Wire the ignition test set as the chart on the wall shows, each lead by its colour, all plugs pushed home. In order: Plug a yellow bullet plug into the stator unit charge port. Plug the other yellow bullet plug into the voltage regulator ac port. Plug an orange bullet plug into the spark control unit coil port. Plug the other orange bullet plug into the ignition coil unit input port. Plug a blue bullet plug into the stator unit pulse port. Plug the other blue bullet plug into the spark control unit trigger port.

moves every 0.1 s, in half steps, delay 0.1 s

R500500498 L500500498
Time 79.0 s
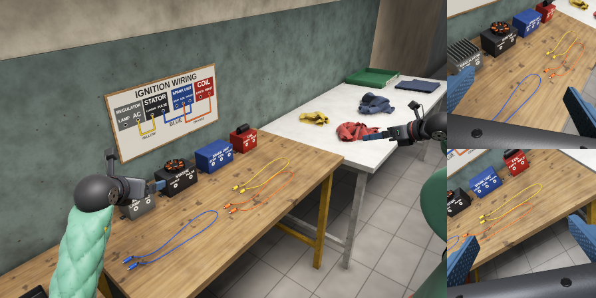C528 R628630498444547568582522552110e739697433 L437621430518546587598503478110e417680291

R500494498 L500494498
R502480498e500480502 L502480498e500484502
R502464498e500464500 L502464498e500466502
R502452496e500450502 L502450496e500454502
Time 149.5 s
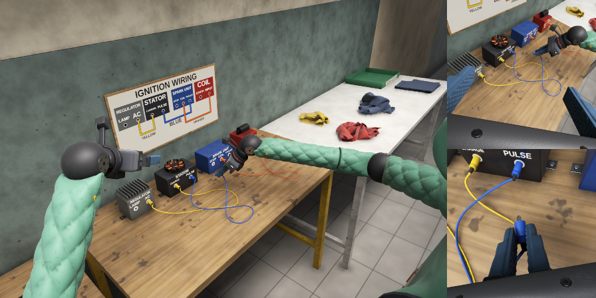C528 R486686538435573521531501595013e641659491 L437601430518546587598503478110e417660291

R556508602502528500500
R554510602502526500500
R552514604500528500500
R548514604500528500500e494492502
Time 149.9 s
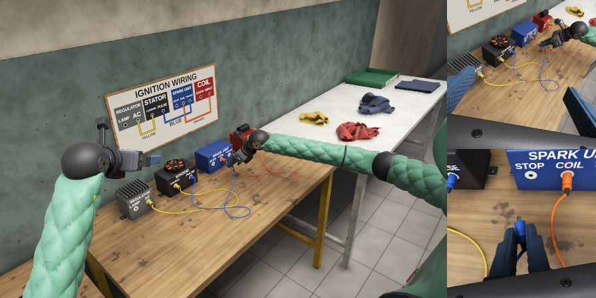C528 R498689559440573533549500587013e646659492 L437601430518546587598503478110e417660291

R540516604502528500500e480490504
R530518600502526500500
R514522584500522500500
R500520566500516500500
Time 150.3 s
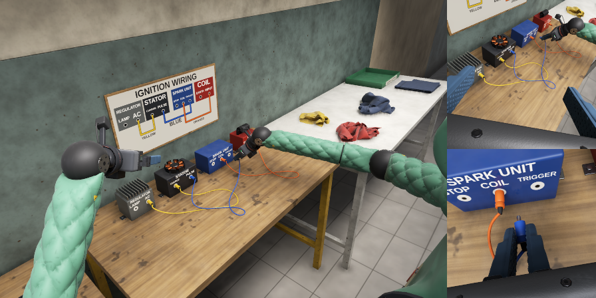C528 R506693581448573544565501576013e644657492 L437601430518546587598503478110e417660291

R492514542502510500500
R490508522
hold
hold
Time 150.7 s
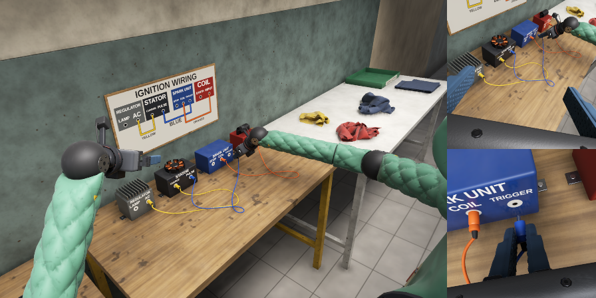C528 R505696589451573547569500572013e637657492 L437601430518546587598503478110e417660291

hold
hold
hold
R494498506
R488498512
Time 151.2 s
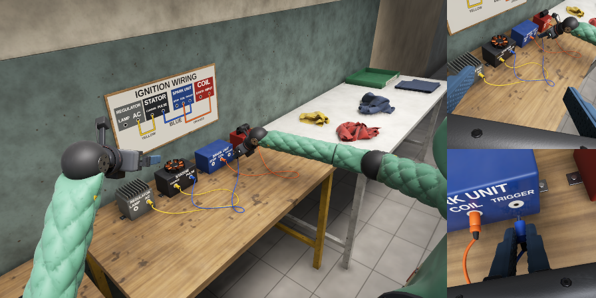C528 R505696589451573547569500572013e636657492 L437601430518546587598503478110e417660291

R488498512
R490498508
R492498508
R492498508
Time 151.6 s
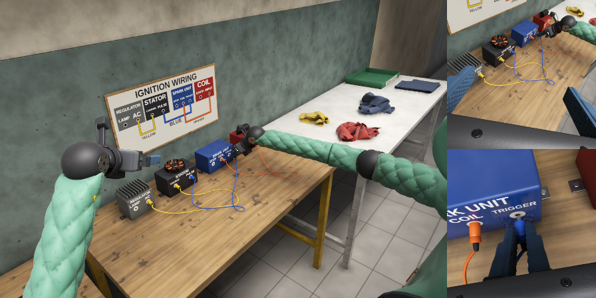C528 R502696592450573547569500572013e632656492 L437601430518546587598503478110e417660291

R492498508
R490498510
R488498512
R488498512
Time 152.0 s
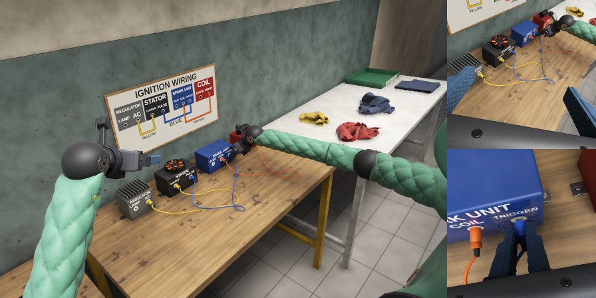C528 R501696593451574546569500572013e629656492 L437600430518546587598503478110e417660291

hold
R496498508
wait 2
R498498504
R500498502502500502516
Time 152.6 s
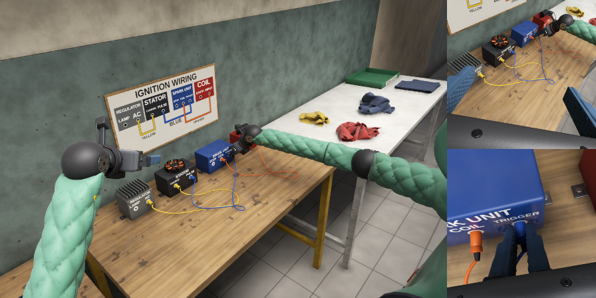C528 R500696594451574546569500572013e627655492 L437600430518546587598503478110e417660291

hold
hold
R502498498
R506496496
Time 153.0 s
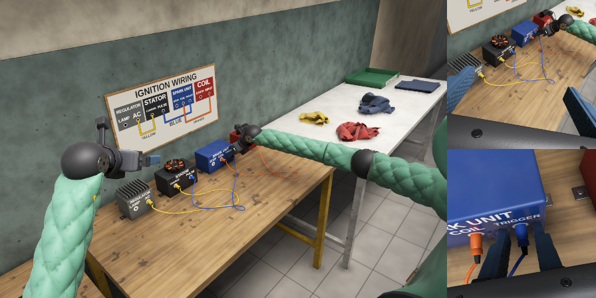C528 R499696594451574546569500573029e627655492 L437601430518546587598503478110e417660291

R510490494
R514480490
R526462482
R540446472502500500540
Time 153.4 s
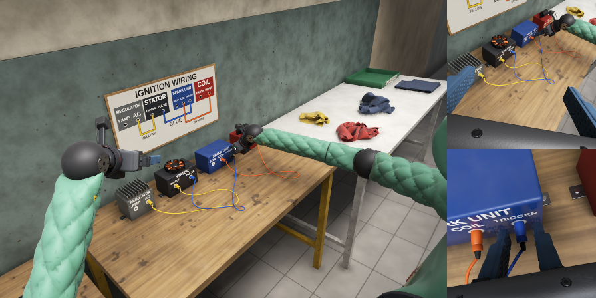C528 R501694593451573547569500572029e630655492 L437601430518546587598503478110e417660291

R554434470502500502540
R560432470500500502540
R564432474500500502540
R566430474500500502540
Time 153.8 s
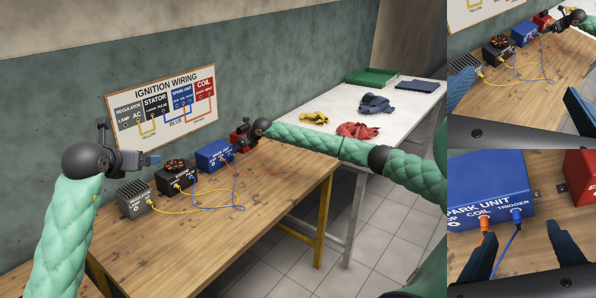C528 R511682587450572548569500572069e644652494 L437600430518546587598503478110e417660291

R564432474500500500521
R560436476502500500500
R552446480502500502500
R542456484
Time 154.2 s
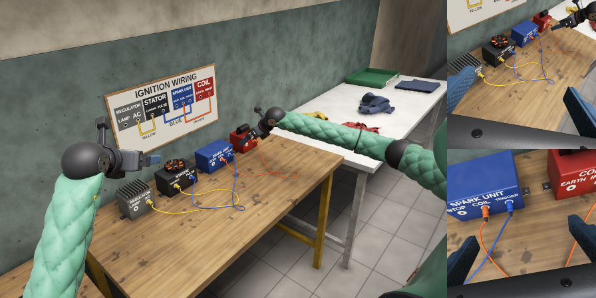C528 R523668582450572549569500572110e659648494 L437600430518546587598503478110e417660291

R528470488
R516480492
R508490494
hold
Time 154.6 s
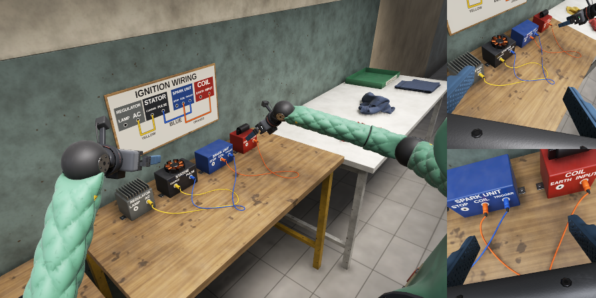C528 R530661579450571549569500572110e666645493 L437601430518546587598503478110e417660291

hold
hold
hold
hold
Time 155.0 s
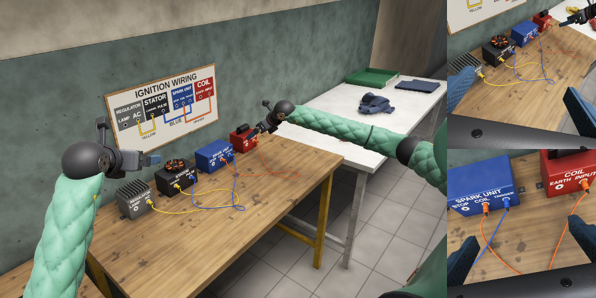C528 R530661579449571549569500572110e667645493 L437601430518546587598503478110e417660291

hold
hold
hold
hold
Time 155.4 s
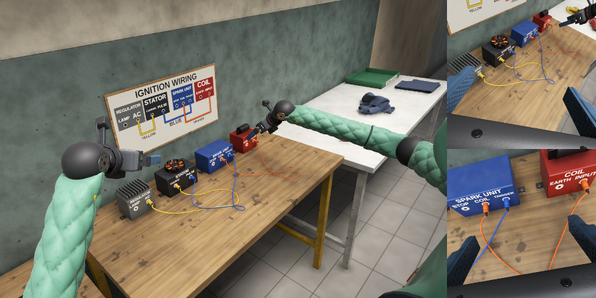C528 R530661579449571549569500572110e667645493 L437600430518546587598503478110e417660291

done
